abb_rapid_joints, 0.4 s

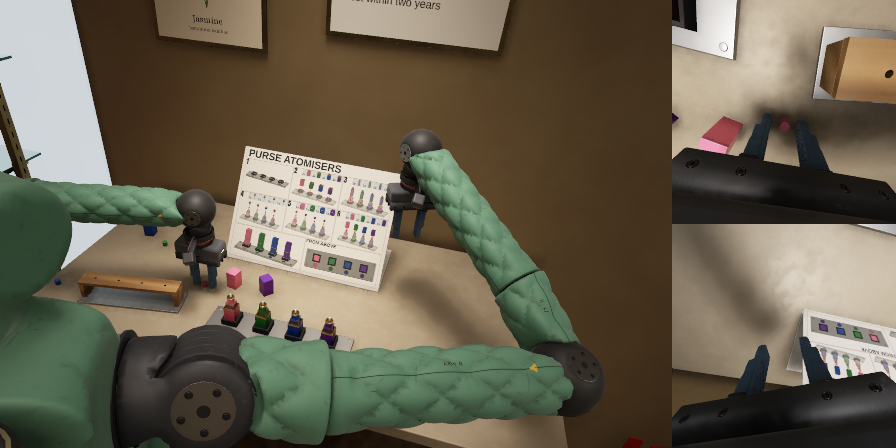R joints -24 82 46 114 91 -112 20, 529 -665 1032, 0 0 -100, 0 100 0, 40. L joints 88 12 -92 109 -93 88 -107, 590 -189 867, 0 -1 -100, 40 91 -1, 32. Torso joints 565. Base. Camera -342 -317 1638, 82 -17 -54, -16 -99 6
T_ROB_R: MoveAbsJ [-24.4,81.8,45.8,114.4,91.4,-111.9,19.9], vmax, fine, tool0;
T_ROB_R: g_MoveTo 40.2;
T_ROB_L: MoveAbsJ [87.8,12.0,-91.5,109.0,-93.3,88.2,-106.7], vmax, fine, tool0;
T_ROB_L: g_MoveTo 31.9;
Set_torso [564.5];
Set_base [0.0,0.0,0.0];

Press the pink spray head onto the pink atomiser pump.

T_ROB_L: MoveAbsJ [87.7,12.0,-91.7,109.0,-93.4,88.1,-106.7], vmax, fine, tool0;
